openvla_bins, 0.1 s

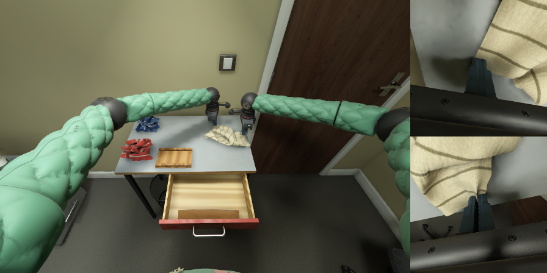R 218 -24 957, 1 69 73, 0 -73 69, 3. L 62 -81 1045, 14 65 75, -22 76 -62, 0. Base. Head 0 46. Camera 1517, 0 -69 -72

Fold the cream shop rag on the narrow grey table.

128 128 128 128 128 128 6 127 127 127 124 125 130 1 128 128 128 128 128
